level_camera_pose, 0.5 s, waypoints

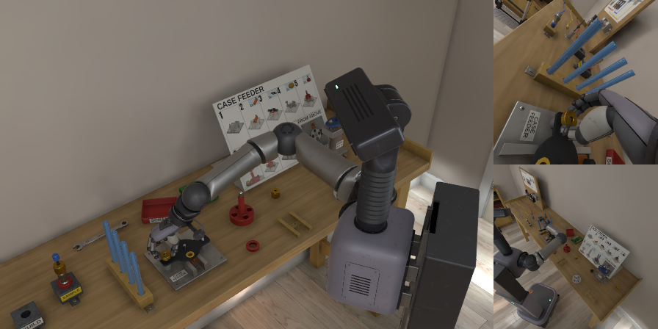R -247 1014 966, -1 100 0, -99 -1 -16, 24, tips 12 21 104, 21 57 105, 5 57 105, -8 36 47. Base. Camera 1079, -2 60 80, 100 3 0
R438754491499600500401499484024t500500500i500500500m500500500r500500500 B500500500

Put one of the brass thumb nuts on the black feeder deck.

R438755491500600500401500485009t501503499i500498499m500498499
